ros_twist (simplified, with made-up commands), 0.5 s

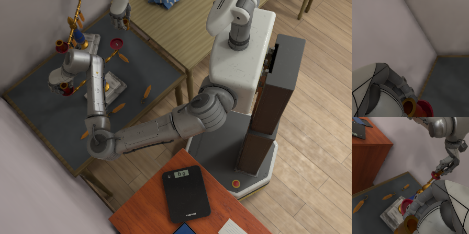R 580 -164 322, 0 0 -100, 17 98 0, 24, tips 15 29 134, 25 69 135, 7 69 135, -11 62 132. L 727 186 298, 1 3 -100, -90 -43 -3, 24, tips 15 -30 134, 25 -69 135, 7 -71 135, -11 -65 132. Base. Camera -29 705 1702, 17 -34 -92, -95 -31 -7

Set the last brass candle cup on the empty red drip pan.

right_twist: {linear: {x: 0.044, y: 0.133, z: -0.019}, angular: {x: 0.00, y: 0.00, z: 0.61}}
right_gripper: {position: 0.009}
right_thumb: {thumb_x: 0.000, thumb_y: 0.000, thumb_z: 0.000}
right_index: {index_x: 0.000, index_y: 0.000, index_z: 0.000}
right_middle: {middle_x: 0.000, middle_y: 0.000, middle_z: 0.000}
right_ring: {ring_x: 0.000, ring_y: 0.000, ring_z: 0.000}
left_twist: {linear: {x: 0.001, y: 0.001, z: -0.001}, angular: {x: 0.00, y: 0.00, z: 0.00}}
left_gripper: {position: 0.009}
left_thumb: {thumb_x: 0.000, thumb_y: 0.000, thumb_z: 0.000}
left_index: {index_x: 0.000, index_y: 0.000, index_z: 0.000}
left_middle: {middle_x: 0.000, middle_y: 0.000, middle_z: 0.000}
left_ring: {ring_x: 0.000, ring_y: 0.000, ring_z: 0.000}
cmd_vel: {linear: {x: 0.000, y: 0.000}, angular: {z: 0.000}}
